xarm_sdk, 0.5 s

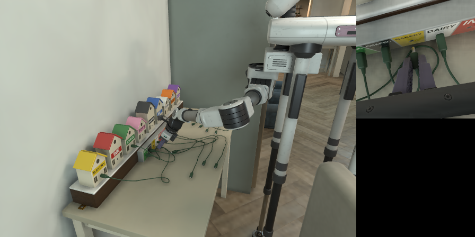R 712 145 37, 53 1 -85, 1 -100 0, 12. Base. Camera 257 1086 642, 32 -86 -40, -94 -34 -3
arm.set_servo_cartesian([712.1, 145.2, 36.9, -179.9, -32.0, 0.6])
arm.set_gripper_position(90)
base.move(0.0, 0.0, 0.0)

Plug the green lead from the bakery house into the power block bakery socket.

arm.set_servo_cartesian([723.0, 145.3, 38.2, -179.9, -32.0, 0.6])
arm.set_gripper_position(0)
